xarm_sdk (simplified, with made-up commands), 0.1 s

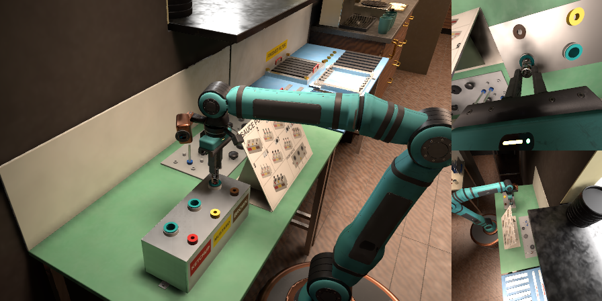R 457 92 1000, 0 0 -100, -2 100 0, 21. Base. Camera -27 892 1666, 41 -73 -54, -86 -51 3
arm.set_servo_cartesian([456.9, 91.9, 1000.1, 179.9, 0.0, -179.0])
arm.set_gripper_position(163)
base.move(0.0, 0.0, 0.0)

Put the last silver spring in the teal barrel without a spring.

arm.set_servo_cartesian([457.0, 91.9, 998.2, 179.9, 0.0, -179.0])
arm.set_gripper_position(0)
base.move(0.0, 0.2, 0.0)
